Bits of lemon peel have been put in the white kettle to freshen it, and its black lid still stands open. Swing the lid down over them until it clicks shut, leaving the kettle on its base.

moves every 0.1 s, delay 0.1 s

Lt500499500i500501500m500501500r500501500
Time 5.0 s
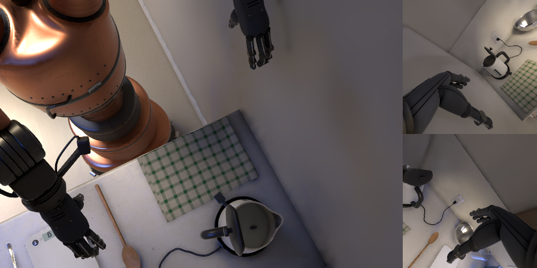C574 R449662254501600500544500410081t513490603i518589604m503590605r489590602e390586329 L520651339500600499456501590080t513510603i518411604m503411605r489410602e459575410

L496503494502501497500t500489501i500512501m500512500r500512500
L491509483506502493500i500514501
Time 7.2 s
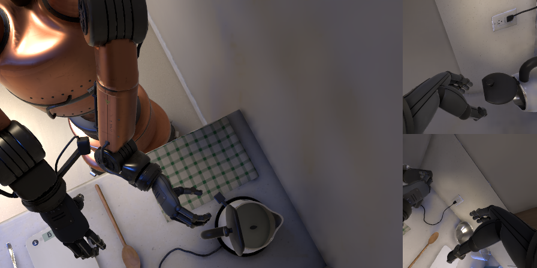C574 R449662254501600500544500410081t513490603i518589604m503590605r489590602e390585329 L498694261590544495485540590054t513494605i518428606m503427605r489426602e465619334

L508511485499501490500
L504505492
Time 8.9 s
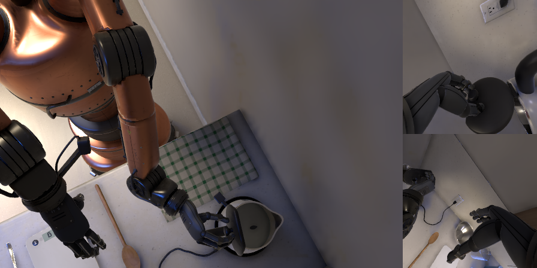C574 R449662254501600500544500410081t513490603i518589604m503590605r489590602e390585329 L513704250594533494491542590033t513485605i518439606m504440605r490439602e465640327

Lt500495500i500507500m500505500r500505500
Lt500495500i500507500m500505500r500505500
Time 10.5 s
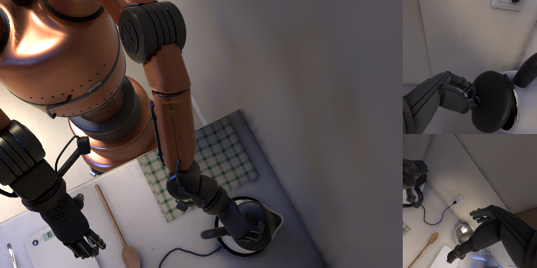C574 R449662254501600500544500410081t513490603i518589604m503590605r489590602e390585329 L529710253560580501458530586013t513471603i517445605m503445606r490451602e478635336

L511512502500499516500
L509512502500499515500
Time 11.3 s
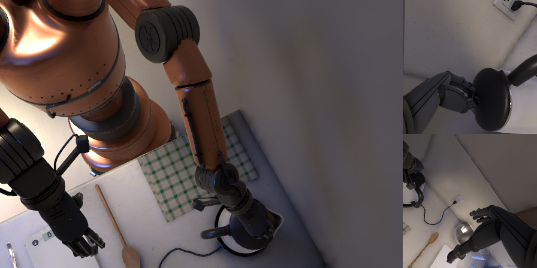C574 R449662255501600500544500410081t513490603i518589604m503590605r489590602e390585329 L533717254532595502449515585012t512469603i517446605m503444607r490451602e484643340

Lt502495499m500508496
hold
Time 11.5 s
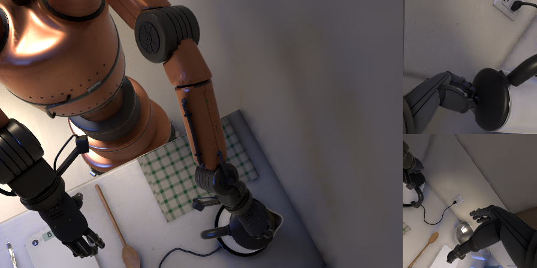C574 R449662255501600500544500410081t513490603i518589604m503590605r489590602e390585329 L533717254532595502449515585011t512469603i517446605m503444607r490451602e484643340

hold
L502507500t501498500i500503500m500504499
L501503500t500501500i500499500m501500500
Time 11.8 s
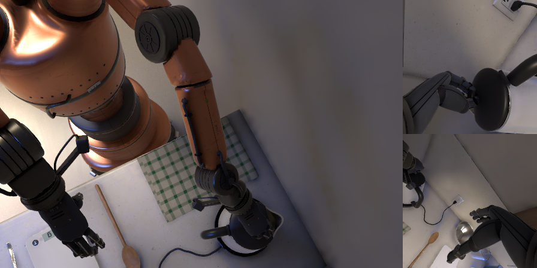C574 R449662255501600500544500410081t513490603i518589604m503590605r489590602e390585329 L533717254532595503449515585011t512469603i517446605m503444606r490451602e484643340

L501501500t500503500i500498500m501498500r500497500
L500500500t500505501i500496500m501496500r500495500
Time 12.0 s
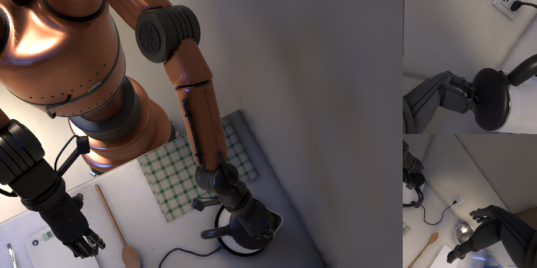C574 R449662254501600500544500410081t513490603i518589604m503590605r489590602e390586329 L533717254531595503449514585013t511470603i517445605m503443607r490451602e484643340

L499499500t500514501i500488500m500488499r500486500
L499498500t501526501i500482500m500483498r500481500
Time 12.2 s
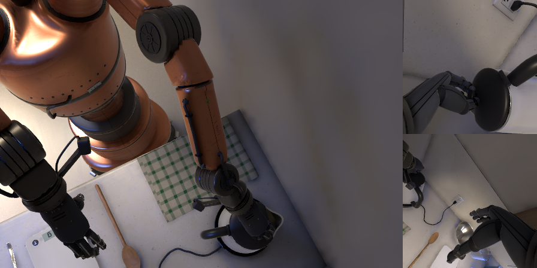C574 R449662254501600500544500410081t513490603i518589604m503590605r489590602e390586329 L533717254532595503449514585017t511472603i517443605m504441607r490448602e484642340

L498494500t502529500i500486500m500487499r500485500
L497490500t503525499r500489500
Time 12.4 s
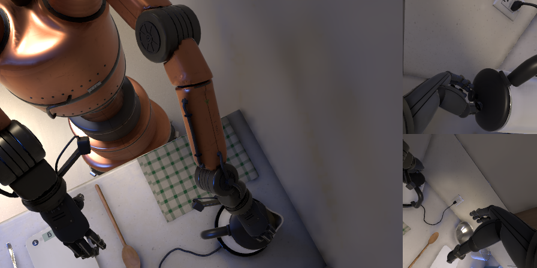C574 R449662254501600500544500410081t513490603i518589604m503590605r489590602e390585329 L532717254532595503449514585043t512486604i517431606m504430606r489435603e484642340

L493481502t501506500m500499500r500494500
L489470504t500496501
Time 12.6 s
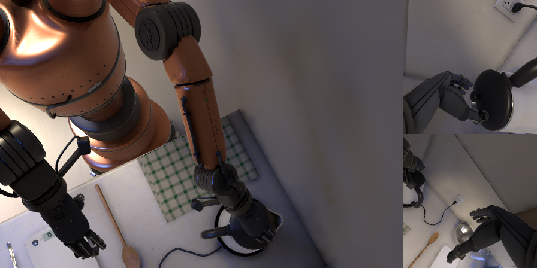C574 R449662254501600500544500410081t513490603i518589604m503590605r489590602e390585329 L532714254532595503449514585062t513502604i517427605m504426605r489430603e484640340

L486463510t499492501
L483463519e503456520
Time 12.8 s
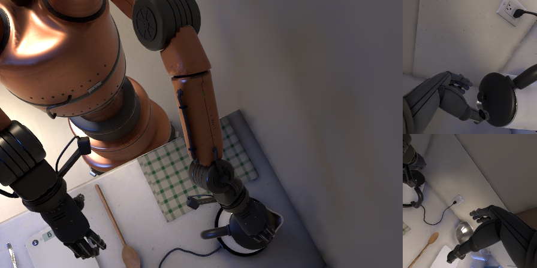C574 R449662254501600500544500410081t513490603i518589604m503590605r489590602e390585329 L529707255532595503450515585058t513498604i517427605m504427605r489427603e484634341

L480468529
L477475535
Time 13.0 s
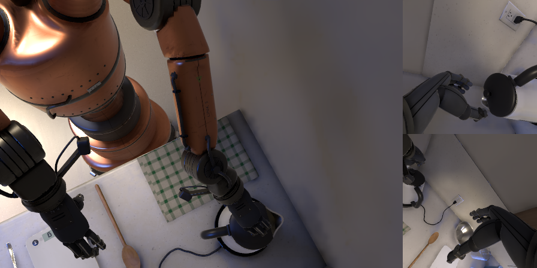C574 R449662254501600500544500410081t513490603i518589604m503590605r489590602e390585329 L525699259532595502450515585055t513495605i517427605m504427605r489427603e485624345

L476483535
L477489531
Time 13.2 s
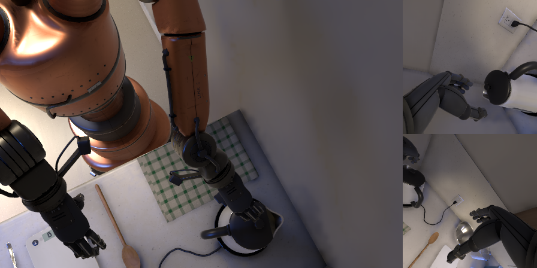C574 R449662254501600500544500410081t513490603i518589604m503590605r489590602e390585329 L520695267532595502450515585055t513495605i517427605m504427605r489427603e484614351

L485495521
L494499510
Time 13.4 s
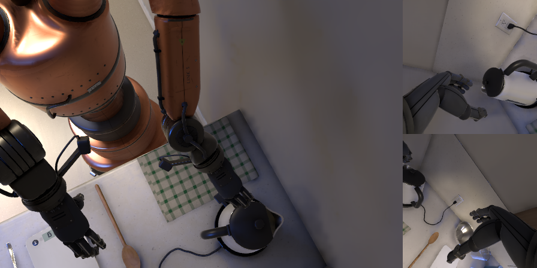C574 R449662254501600500544500410081t513490603i518589604m503590605r489590602e390585329 L515692273532595502450515585055t513495605i517427605m504427605r489427603e484608356

hold
hold
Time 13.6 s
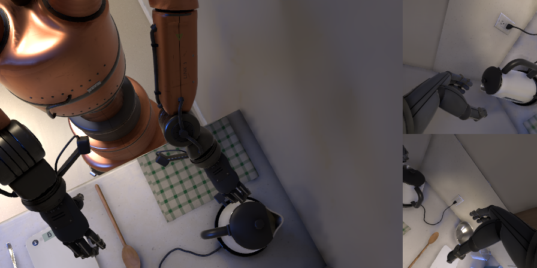C574 R449662254501600500544500410081t513490603i518589604m503590605r489590602e390585329 L515693275532595503450515585055t513495605i517427605m504427605r489427603e484606357

hold
hold
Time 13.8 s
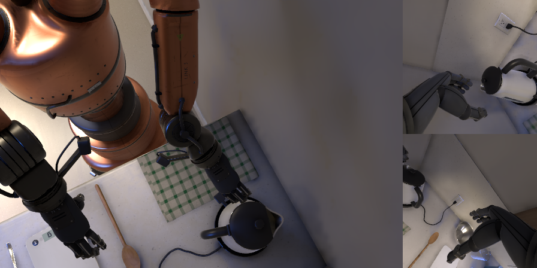C574 R449662254501600500544500410081t513490603i518589604m503590605r489590602e390585329 L515693275532595503449515585055t513495605i517427605m504427605r489427603e484606357

hold
hold
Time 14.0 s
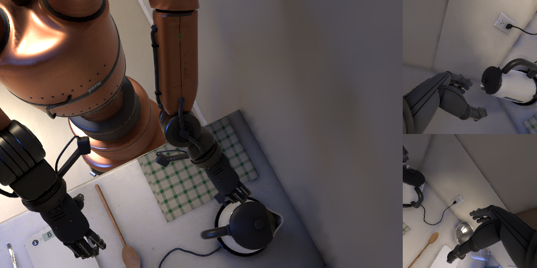C574 R449662254501600500544500410081t513490603i518589604m503590605r489590602e390585329 L515693275532595503449515585055t513495605i517427605m504427605r489427603e484606357

hold
hold
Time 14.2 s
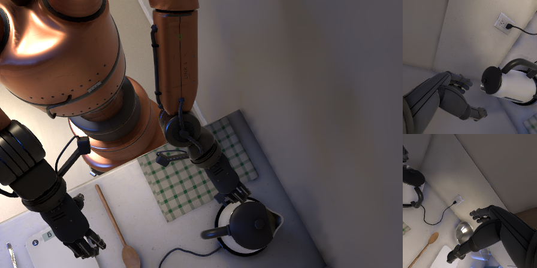C574 R449662254501600500544500410081t513490603i518589604m503590605r489590602e390585329 L515693275532595503449514585055t513495605i517427605m504427605r489427603e484606357

hold
hold
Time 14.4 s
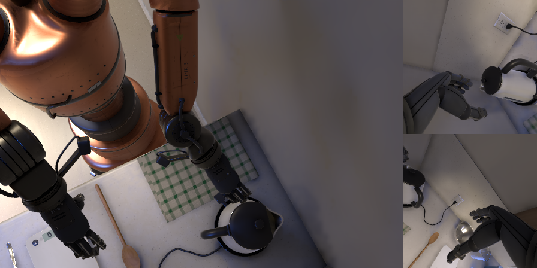C574 R449662254501600500544500410081t513490603i518589604m503590605r489590602e390585329 L515693275532595503449514585055t513495605i517427605m504427605r489427603e484606357

hold
hold
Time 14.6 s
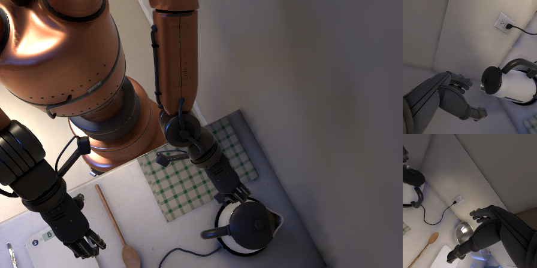C574 R449662254501600500544500410081t513490603i518589604m503590605r489590602e390585329 L515693275532595503449514585055t513495605i517427605m504427605r489427603e484606357

done
